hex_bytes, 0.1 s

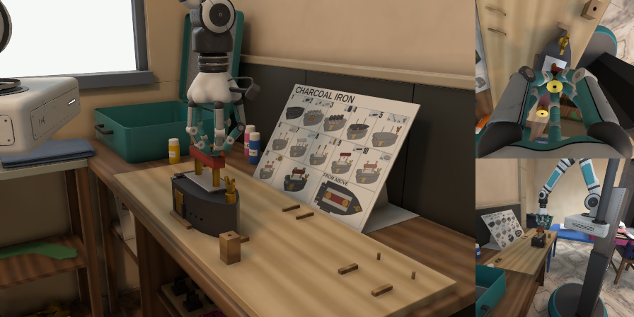R -47 233 867, 0 100 -1, -100 0 9, 22, tips 0 -19 146, 18 -6 146, 11 15 146, -11 16 146, -18 -6 146. Base. Camera 428, 0 29 96, 100 1 0

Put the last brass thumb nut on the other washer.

8008008007FB803A41F3C800800800800800800800800800800800800800800800800800800
